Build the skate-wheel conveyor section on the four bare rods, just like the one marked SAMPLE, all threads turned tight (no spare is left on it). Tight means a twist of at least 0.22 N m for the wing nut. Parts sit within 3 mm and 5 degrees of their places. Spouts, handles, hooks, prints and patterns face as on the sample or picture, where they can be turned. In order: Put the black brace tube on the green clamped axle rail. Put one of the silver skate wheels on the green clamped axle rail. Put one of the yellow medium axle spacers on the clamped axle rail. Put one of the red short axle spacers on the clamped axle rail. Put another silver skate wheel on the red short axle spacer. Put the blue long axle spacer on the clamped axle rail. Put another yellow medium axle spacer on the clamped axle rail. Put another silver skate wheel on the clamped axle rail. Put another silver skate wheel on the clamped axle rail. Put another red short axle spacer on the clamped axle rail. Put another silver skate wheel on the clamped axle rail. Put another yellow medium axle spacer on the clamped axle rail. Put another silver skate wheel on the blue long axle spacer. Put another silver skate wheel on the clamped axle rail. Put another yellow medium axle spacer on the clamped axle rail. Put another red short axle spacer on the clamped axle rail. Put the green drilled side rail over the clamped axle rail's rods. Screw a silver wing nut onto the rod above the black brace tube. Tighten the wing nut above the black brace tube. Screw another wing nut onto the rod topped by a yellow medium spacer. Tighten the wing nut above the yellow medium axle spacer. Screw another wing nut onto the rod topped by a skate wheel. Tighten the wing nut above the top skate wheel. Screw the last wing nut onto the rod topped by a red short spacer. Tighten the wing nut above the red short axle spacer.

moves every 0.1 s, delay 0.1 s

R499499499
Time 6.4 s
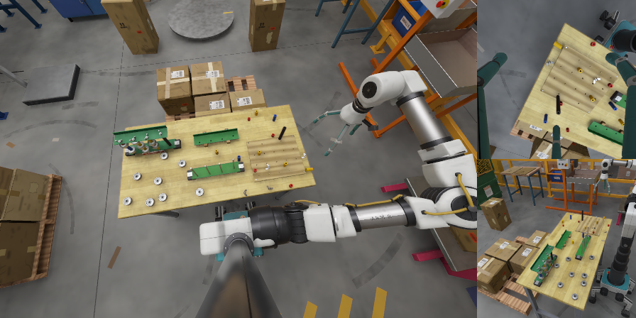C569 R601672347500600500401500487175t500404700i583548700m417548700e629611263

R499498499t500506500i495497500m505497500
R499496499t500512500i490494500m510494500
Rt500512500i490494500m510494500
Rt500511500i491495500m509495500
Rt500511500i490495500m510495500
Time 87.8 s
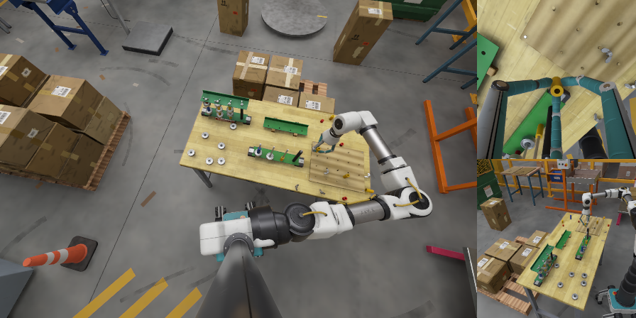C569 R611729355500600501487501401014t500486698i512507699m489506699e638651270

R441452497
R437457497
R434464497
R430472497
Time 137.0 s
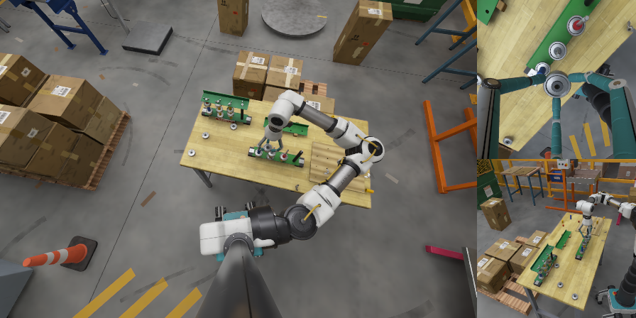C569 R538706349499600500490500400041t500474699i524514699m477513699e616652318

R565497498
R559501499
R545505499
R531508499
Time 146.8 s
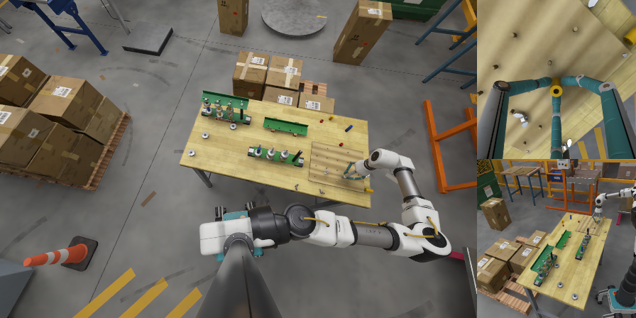C569 R658753322500600500490500400017t500485700i513507700m488507700e637650240

Rt500514494i482490492m518489492
R499497499
R499493499t500513496i484490493m516489493
R498487500
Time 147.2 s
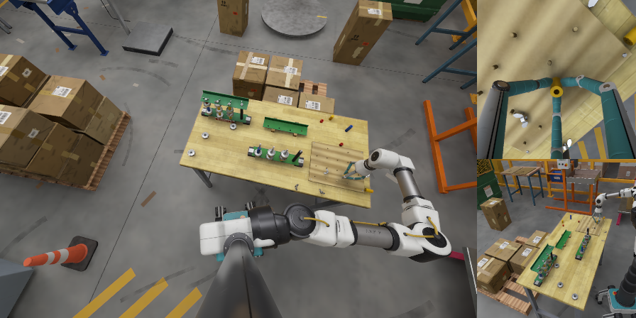C569 R658753322500600500490500400014t500487698i511507699m489507699e637650240

R494480501t500512496
R486473503
R471469507
R456466511
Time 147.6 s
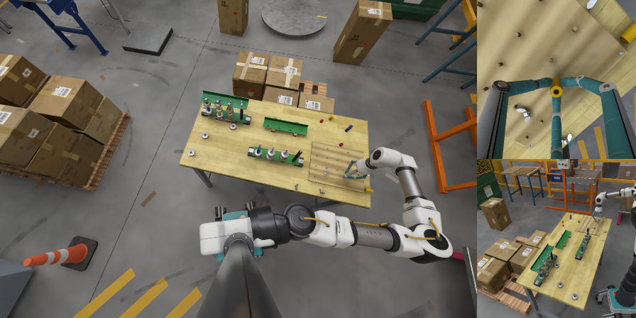C569 R658750322500600500490500400014t500487699i511507699m489507699e637649239

R445466514e501501505
R440465516
R438465517
R437465517
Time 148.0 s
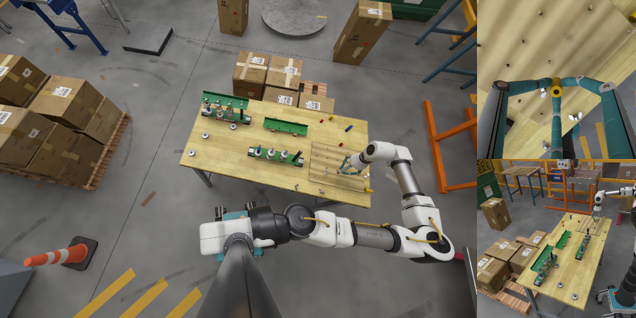C569 R645740326500600500490500400014t500487699i511507699m489507699e637649239

R436465516
R436465516e503504524
R437465516
R437465516i485489493m516488493
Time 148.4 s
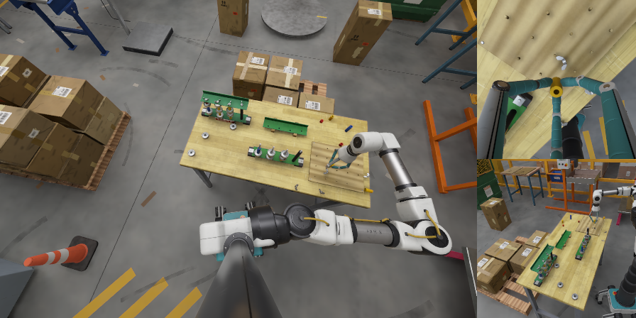C569 R623728332500600500490500400014t500487699i511507699m489507699e638649244

R437465516
R437465516
R437465516
R437465516
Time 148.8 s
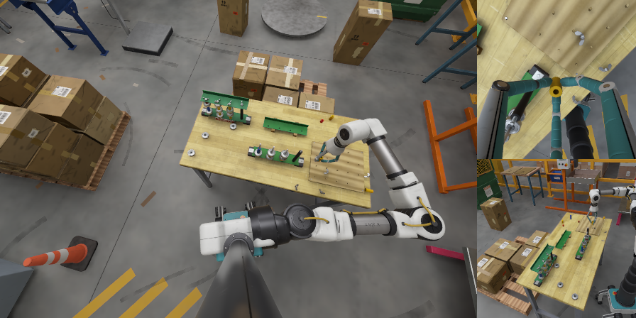C569 R604717337500600500490500400014t500486699i511507699m489506699e639650256

R436468516
R434472516
R432480517
R431488517
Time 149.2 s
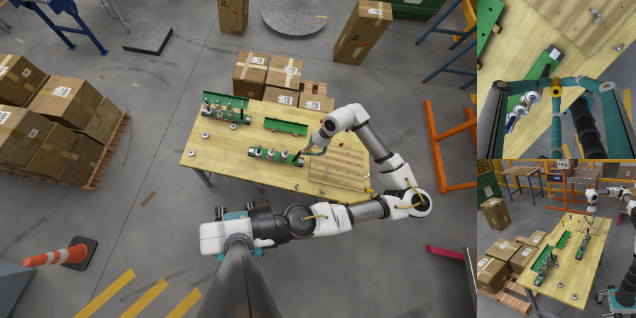C569 R585707343500600500490500400014t500486699i511507699m489506699e637651274

R430494518e478501564
R430498517
R433499516
R439501515
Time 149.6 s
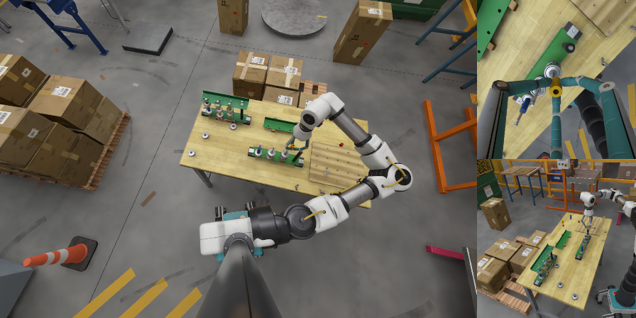C569 R564705349500600500490500400014t500486699i511507699m489506699e630652295

R452505511
R466507508
R481506503
R491503501
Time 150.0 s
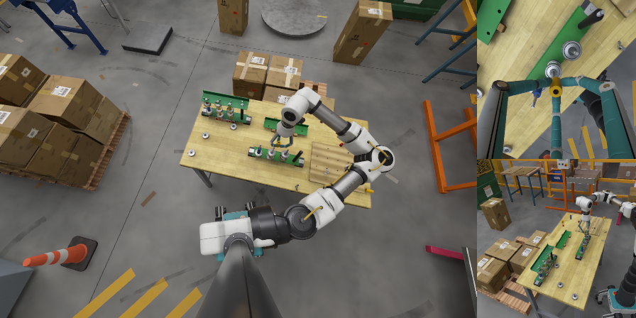C569 R548706353500600499490499400014t500486699i511507699m489506699e622652310

hold
Ri486489494m515488493
hold
hold
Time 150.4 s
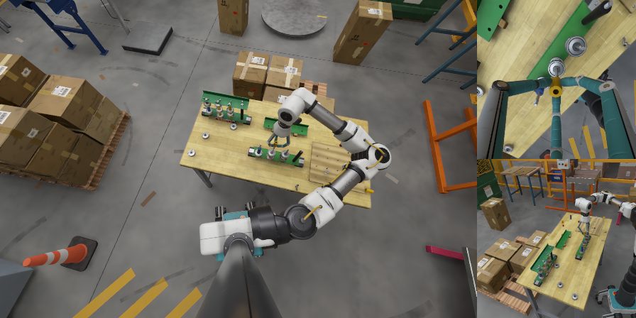C569 R546707354500600500490500400014t500486699i511506699m489506699e621653312

R499499498
R499500498
R499503498
R499506497
R499509497
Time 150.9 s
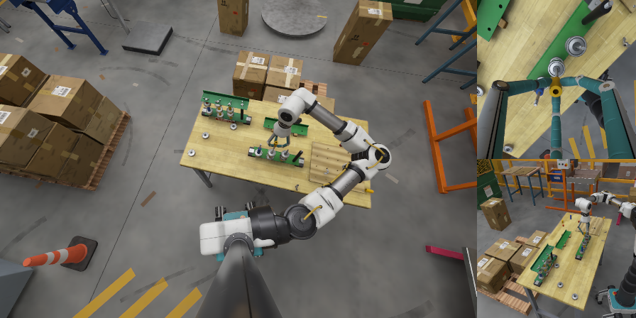C569 R546707354500600500490500400014t500486699i511506699m489506699e621653311

R499510497
R499514498
R499518499
R499527499
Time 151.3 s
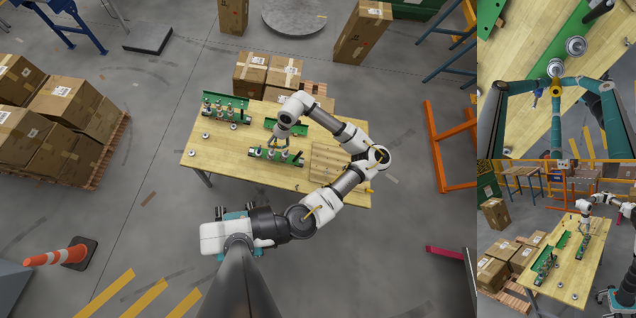C569 R546711353500600500490500400014t500486699i511506699m489506699e622654311

R498534499
R498538498
R499537498e505507493
R499530498e504506494
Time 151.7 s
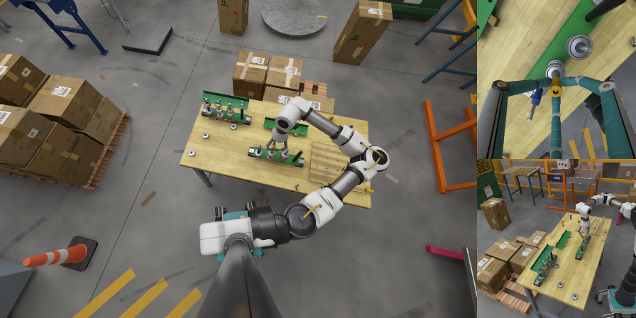C569 R546721353500600500490500400014t500486699i511506699m489506699e622657310

R499521499
R499512499
hold
hold
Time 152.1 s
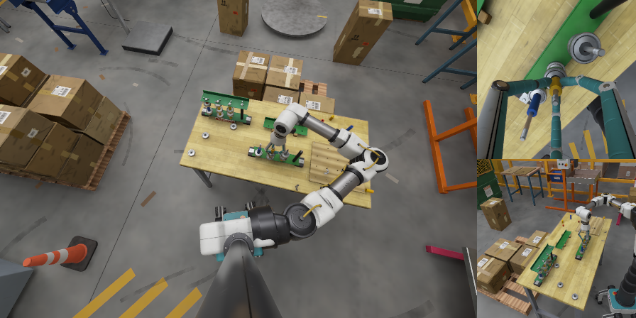C569 R546729353500600500490500400014t500486699i511506699m489506699e622659309

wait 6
Rt500507498i493495497m508494497
Rt500499500i500500501m500500501
Ri501500500m499500500
Rt500499500i501501500m499501500
R499500498t500498500i502501499m498501499
Rt500498500i502501500m498501500
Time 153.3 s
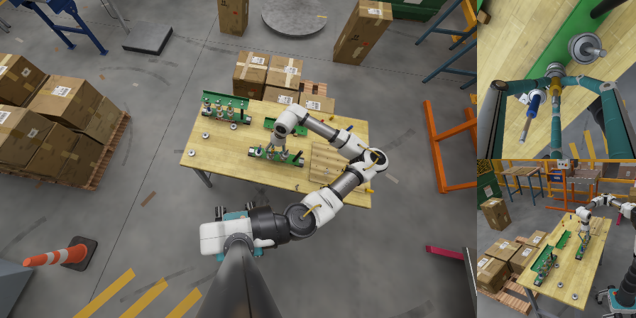C569 R546729353500600500490500400018t500484699i513507699m488507699e622659309

Rt500491500i508505500m491505500
Rt500486500i512507500m487508500
Rt500483500i515509500m484510500
Ri512507500m488507500
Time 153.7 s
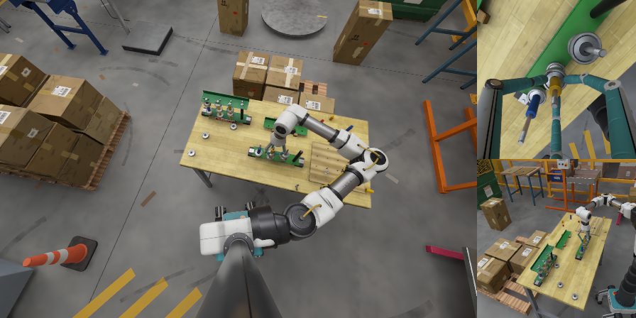C569 R546730353500600500490500400036t500474699i521512699m479511699e622659309

hold
hold
R499495499
R499488499
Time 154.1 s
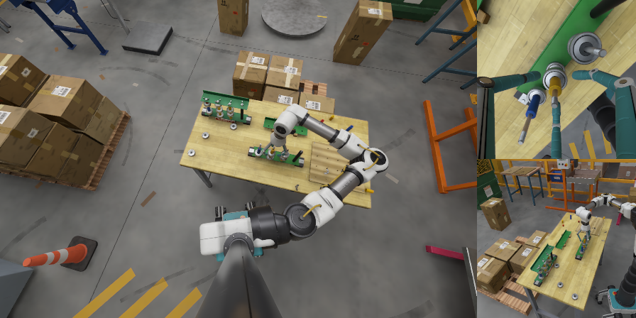C569 R546730353500600500490500400061t500463699i532518699m468518699e622659309

R498476500
R495463501
R487453504
R475447508
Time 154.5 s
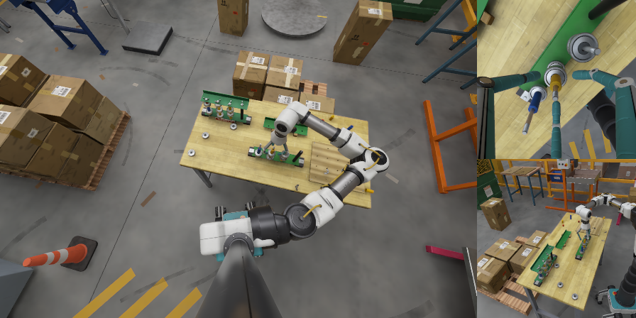C569 R546724353500600500490500400062t500463699i532518699m468518699e622658310

R461454513
R448468519
R439484522e454495547
R434497524e449496546
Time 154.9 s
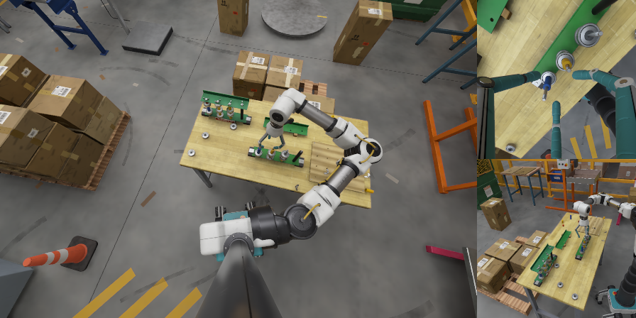C569 R536710357500600500490500400062t500463699i532518699m468518699e614654320

R433507524
R434514524
R435521523
R437526523
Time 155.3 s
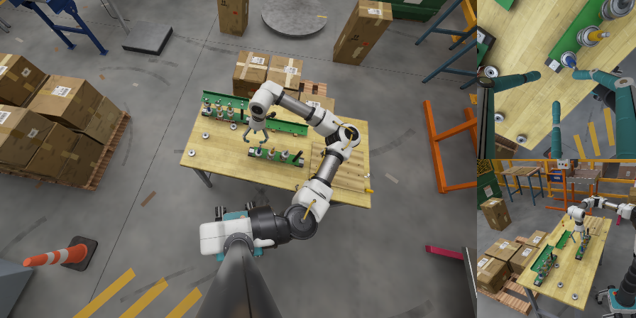C569 R516711365500600499490499400062t500463699i532518699m468518699e597654334

R438529523
R438531523
R439531522
R438531522
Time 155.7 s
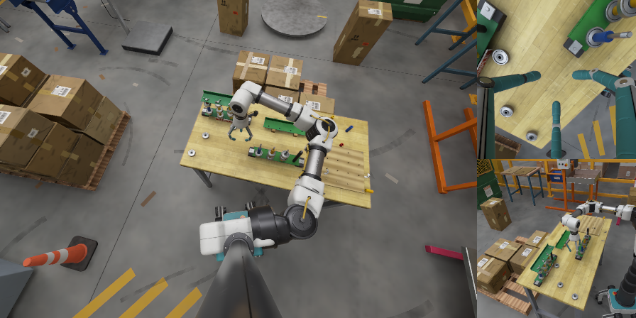C569 R497720373501600499490499400062t500463699i532518699m468518699e580658344

R439531522
R439531522
R439531522
R439531523
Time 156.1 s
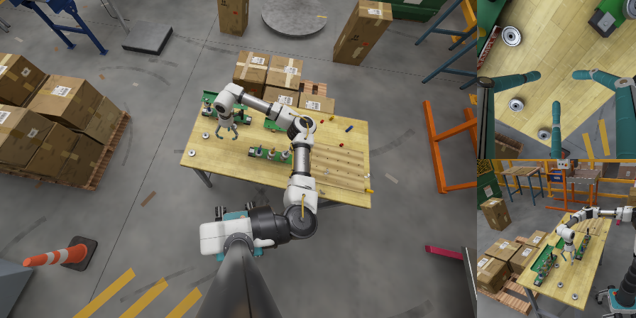C569 R479730380501600499490499400062t500463699i532518699m468518699e561662349

R438531523
R439531522
R441530521
R444528520
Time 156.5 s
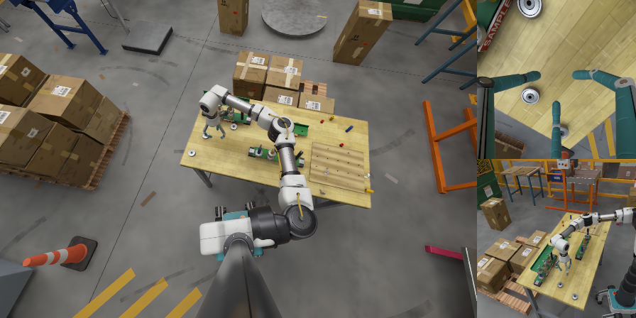C569 R460740388501600499490499400062t500463699i532518699m468518699e540666349

R453523517
R464518513
R476511508
hold
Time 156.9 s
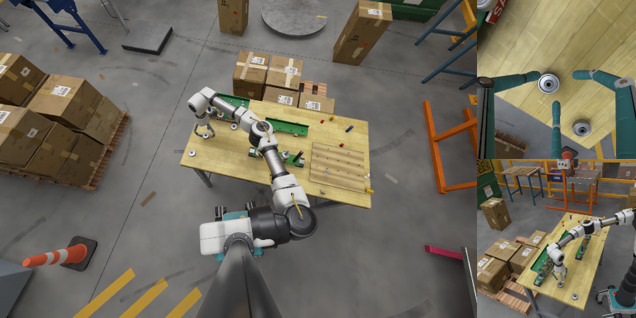C569 R446748393500600499490499400062t500463699i532518699m468518699e520668346

hold
R498500499
hold
hold
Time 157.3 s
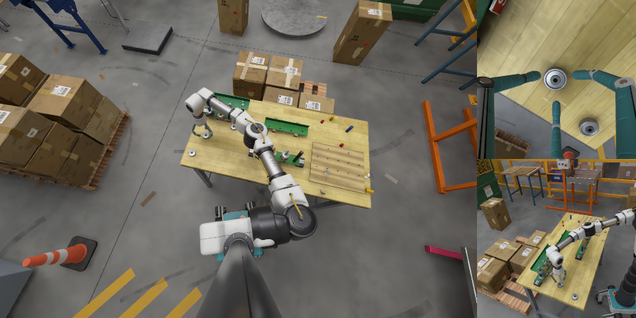C569 R442750395500600500490500400062t500463699i532518699m468518699e516669345

hold
R499506499
R499513500
R499520500
R499520500
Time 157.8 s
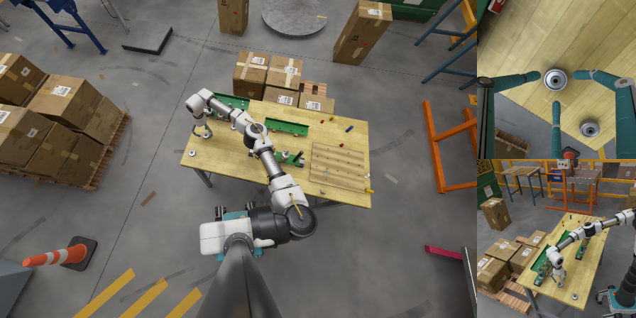C569 R442752395500600500490500400062t500463699i532518699m468518699e515670344

R499515499
hold
hold
hold
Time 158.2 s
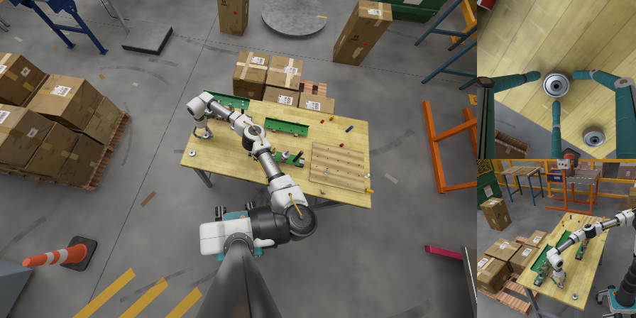C569 R442757396500600500490500400062t500463699i532518699m468518699e514672343

hold
Rt500504500i496498500m504498500
hold
Rt500504500m504498500
Rt500504500i496498500m504498500
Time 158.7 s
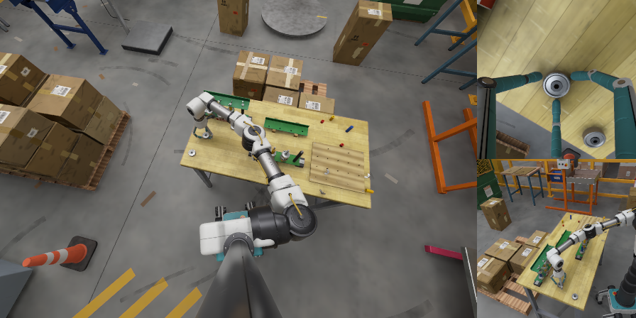C569 R442757396500600500490500400054t500467699i529517699m471517699e514672343

Rt500504500m504498500
Rt500504500i496498500m504498500
Rt500504500i496498500m504498500
Rt500504500m504498500
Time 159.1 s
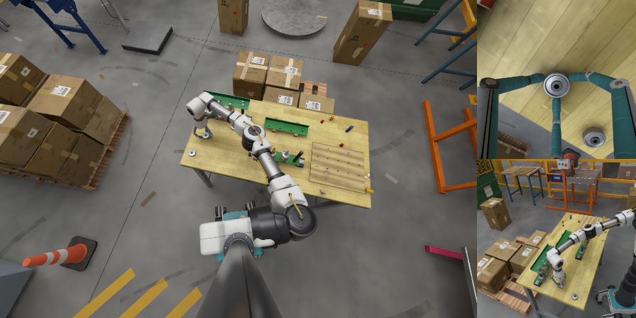C569 R442757396500600500490500400046t500471699i526515699m475514699e514672343

Rt500501500i499499500m501499500
Rt500505499i493495498m508495498
Rt500511497i486491496m514491496
Rt500514496i482489494m518490494
R500496499i483490495
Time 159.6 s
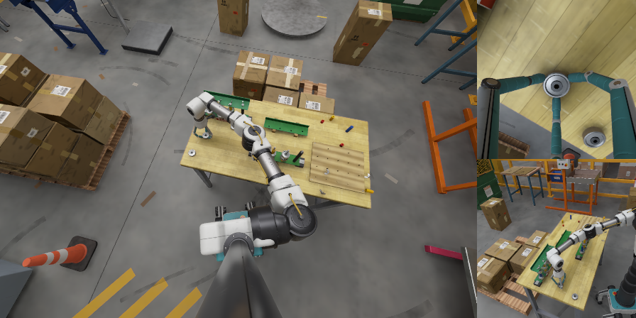C569 R442757396500600500490500400042t500473699i524514699m477513699e514672343

R500491498
R503484497
R507476495t500512497
R519471491
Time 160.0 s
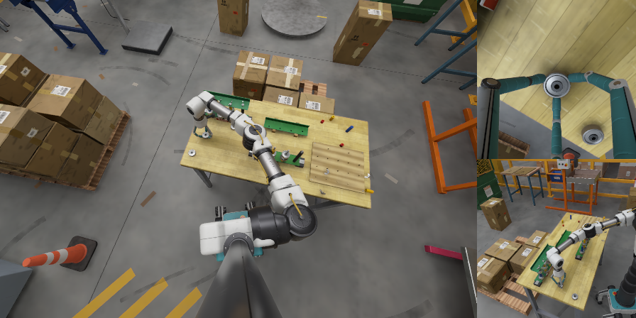C569 R442755395500600500490500400042t500473699i524514699m477514699e515671344

R533469485
R546468479
R555467475
R558467473
